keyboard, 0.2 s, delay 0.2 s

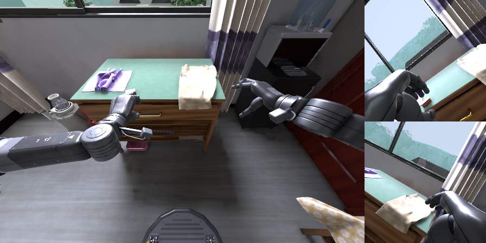R 218 303 364, -35 80 48, -16 -56 81, 96, tips 15 -10 124, 21 104 125, 4 104 126, -13 105 121, -28 103 103. L -182 341 362, 0 76 65, 0 65 -76, 34, tips 15 -22 124, 21 -71 125, 4 -71 125, -12 -72 122, -27 -74 109. Base. Head 0 39. Camera 631, 0 76 65, 100 0 0

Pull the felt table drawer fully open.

R> r1 s1 L> a1 f9 w6
